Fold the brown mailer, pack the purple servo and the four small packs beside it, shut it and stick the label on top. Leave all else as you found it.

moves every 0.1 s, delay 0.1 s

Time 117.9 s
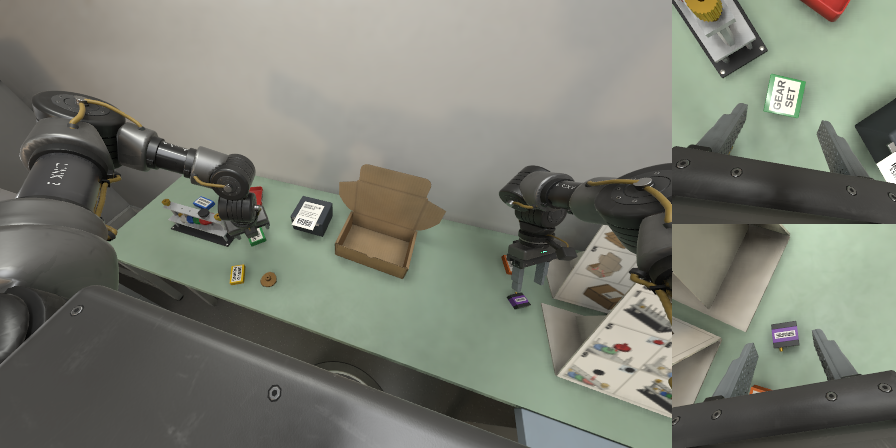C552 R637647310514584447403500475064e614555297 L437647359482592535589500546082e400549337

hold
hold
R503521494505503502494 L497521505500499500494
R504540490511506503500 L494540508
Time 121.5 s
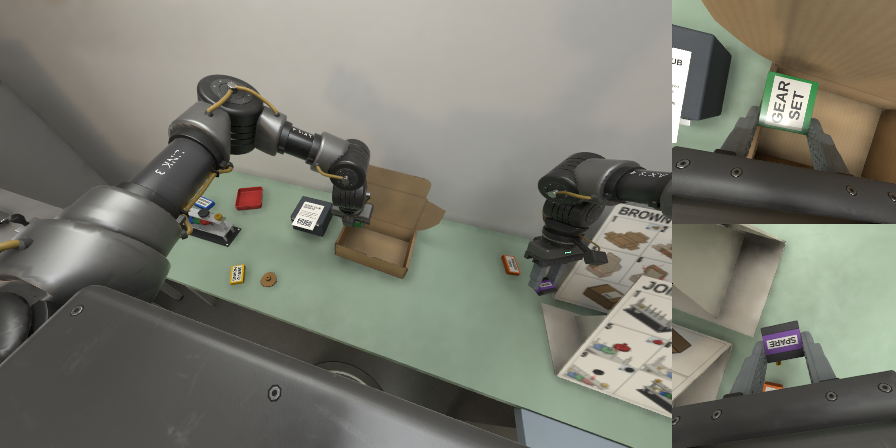C551 R638639307508590457402500481039e629542286 L523641364513592536594500465054e461547347

L501499501
hold
hold
hold
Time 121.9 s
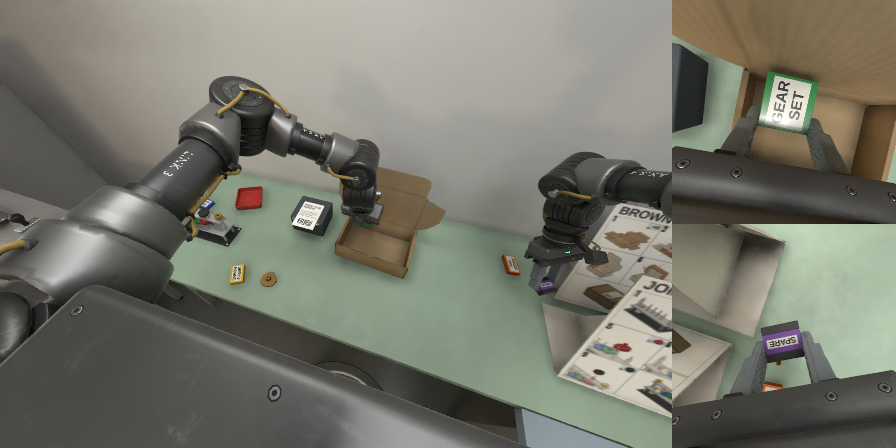C552 R639638307509590457402500481039e629542286 L528640364516592536592500461054e464548346

hold
R501499499 L499499499
R500499499
hold
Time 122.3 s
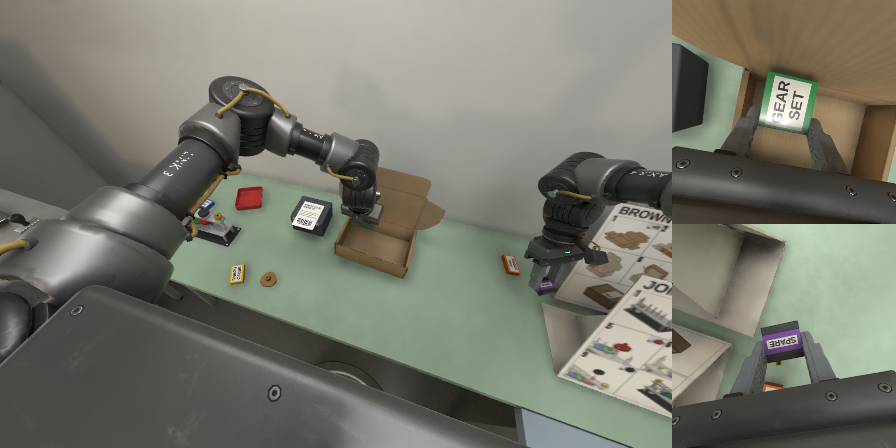C552 R639638307508590457402500481039e629542286 L527640364516592536592500461054e463548346

hold
hold
L497519500
L495537499
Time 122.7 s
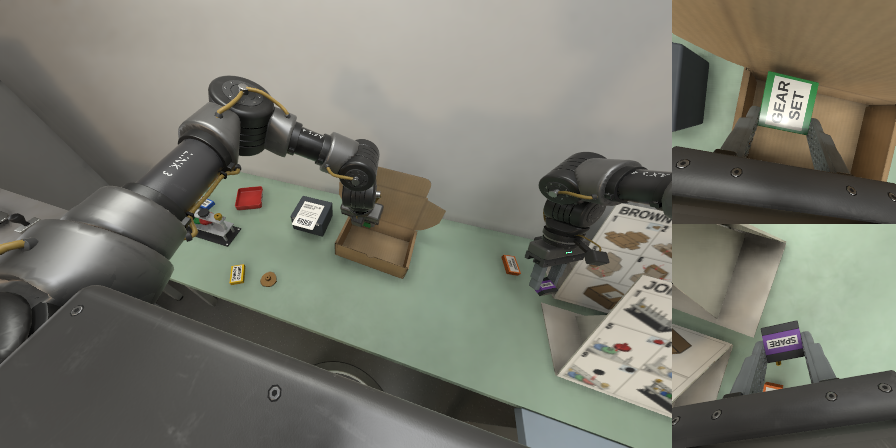C551 R639638307508590457402500481039e629542286 L527640364516592536592500461054e463547347

L495547499
R497500502500497501500 L498542500
R480501510504483506500 L499533500
R462501520508468512500 L500523499
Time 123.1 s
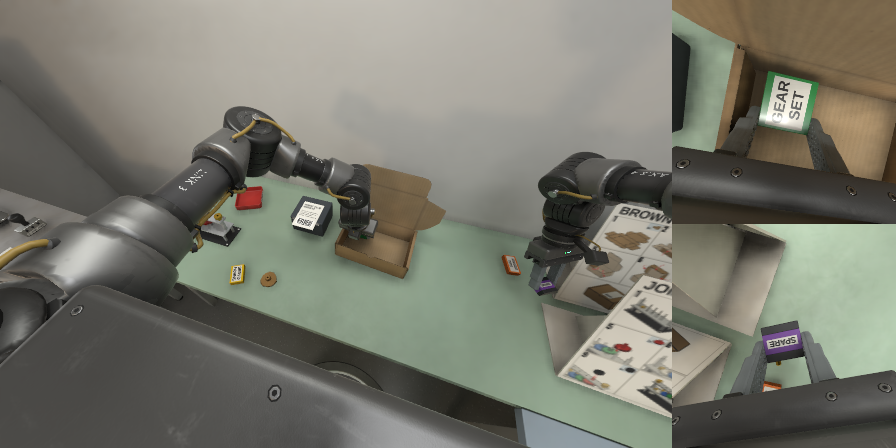C552 R638639308509590458403499478039e629542286 L526658363515592536592500461054e464559346

R451501525510459513500 L499512500
R448501526511457512500 L499504499500500500514
R448502527510456510500
R449501528510455508500e489497508 L500502500
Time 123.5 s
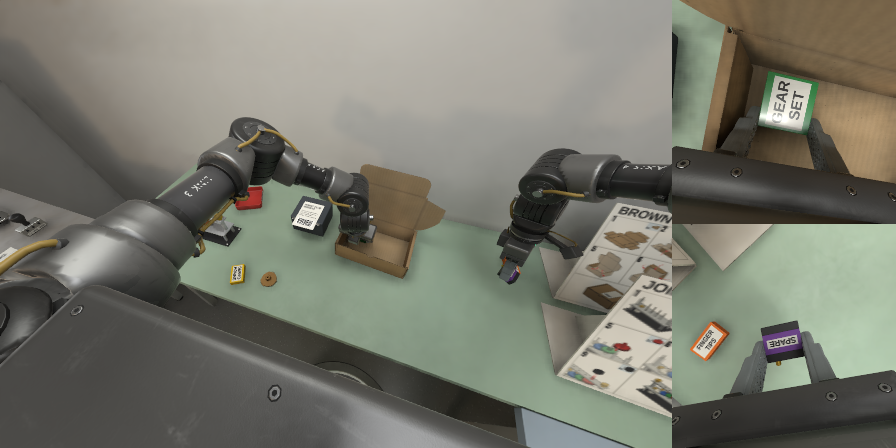C551 R618639318512597477431491428039e628538287 L526662364515592537592500461054e464564346

R449501527509455505500e485499511
R450501526509455502500e479496514
R449501526509455500500e473495517
R449500526509455498500e473502517 L500495500
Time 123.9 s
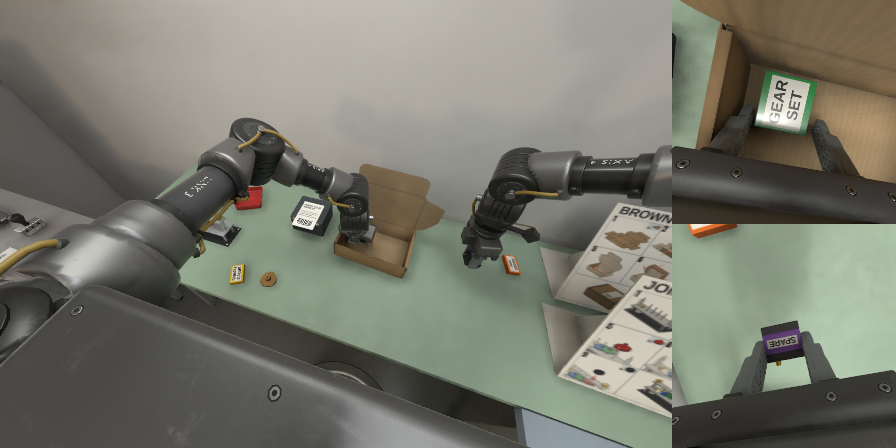C551 R598640329515599498489500401039e621536291 L526663364515592536592500461068e464564345

R449501526509455496500e471504517 L500476500
R449501526509455493500 L499455500
R449500526508455491500e461501518 L494446502500499500500e490458504
R450499526508457488500e461508517 L485453504499496500500
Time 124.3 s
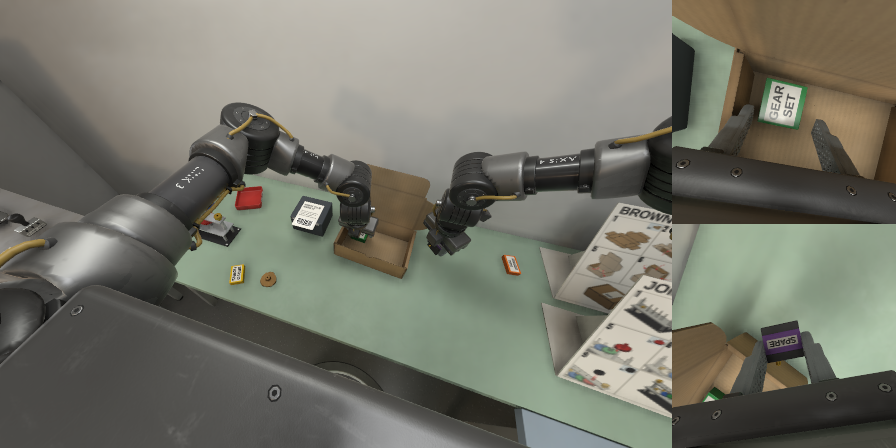C552 R577641340516597520551509415039e608536299 L526651363516592536592500461068e463558346

R449499527508457486500 L467469509498490500500
R452500525507460485500 L449485514497484501500
R469499516505474489500 L435497518496480501500
R487499506 L429502519496478500500
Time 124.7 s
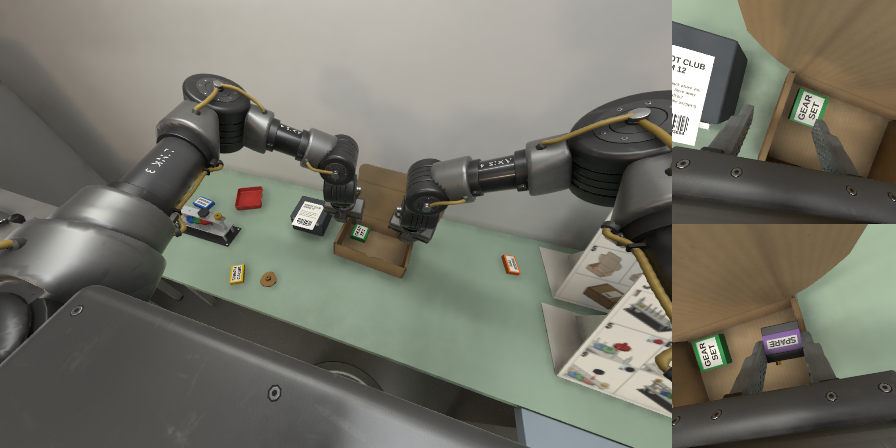C552 R557640350517591538590501457039e591538305 L511640368510593536597499476068e453547348

L427504519497478500500e446499498
L429504519497478501500e450498495
R501500499500500500500 L428504519497478501500e452500493
R500500500 L428504519497478501500e455501491
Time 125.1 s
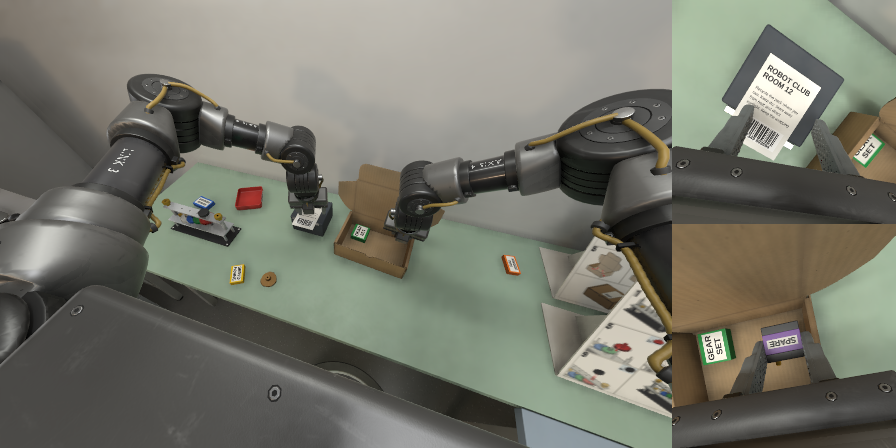C551 R556640351517590540592500460039e587538306 L481641376499595533600499507068e431547348

L427504520498477500500e456501489
L428504519498477500500e460501488
L428503519499478501500
L429503519500478502500
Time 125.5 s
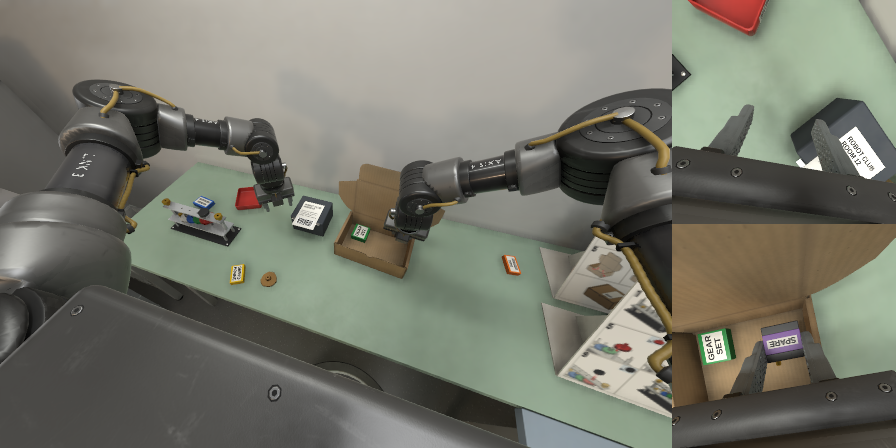C552 R556640351518590540592500460039e588538306 L452643384489596527592500538068e413547343

L429503519501478503500
L427503519502477503500
L428503519503478503500
L427503519503478503500e486505493
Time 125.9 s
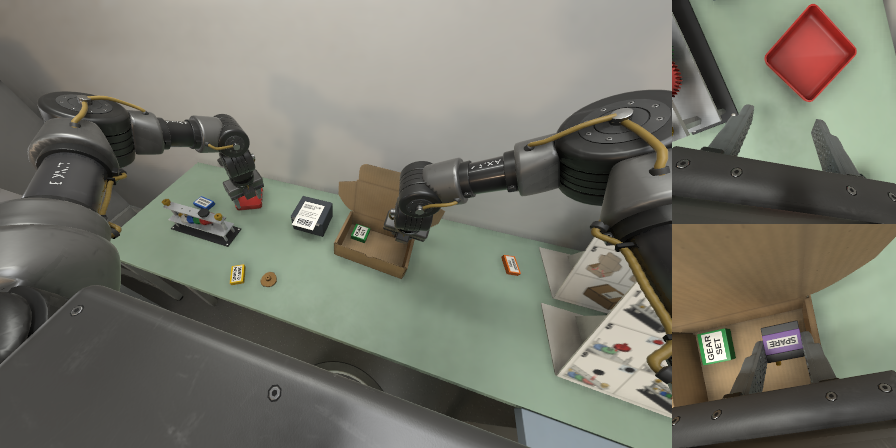C552 R556641351518590540592500460039e587538306 L422645392478595523576501565068e402550338

L429503519503478503500e494505497
L429503520503478503500
L430503519503478503500
L434502518503480503500
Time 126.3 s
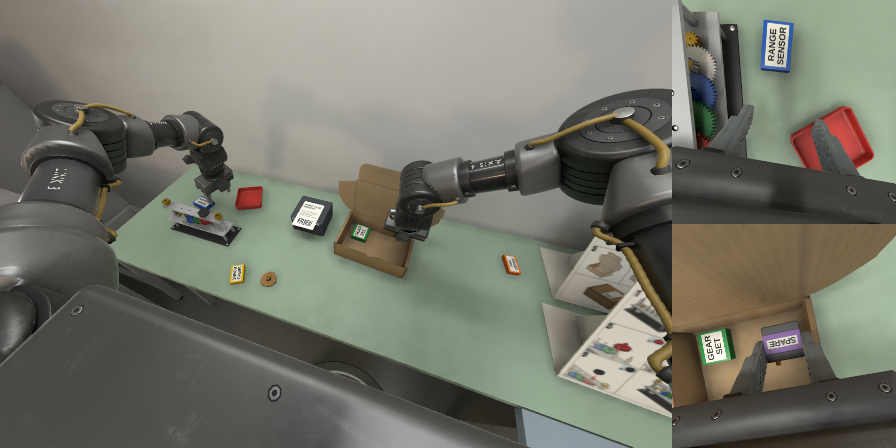C551 R556640351518590540592500460039e587538306 L393646400468593518552501585068e398552337

L458501512502487502500
L484500505
hold
hold
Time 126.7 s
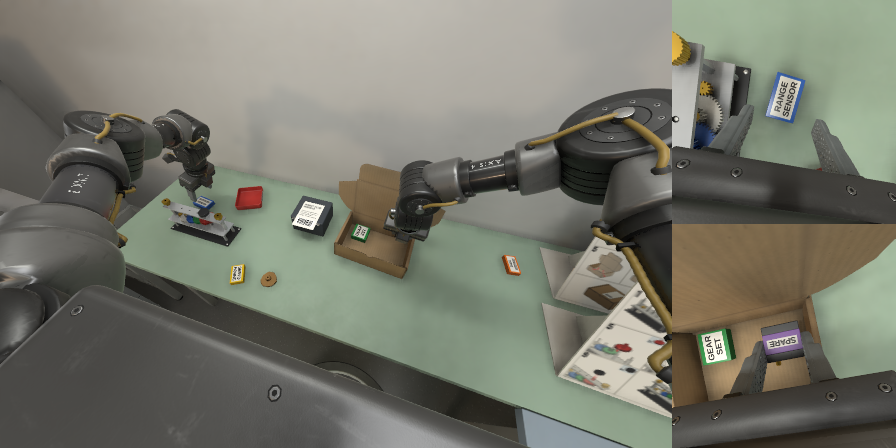C552 R556640351518590540592500460039e588538306 L378647404464592514538500593068e402557338

hold
L500500500
hold
R499499500
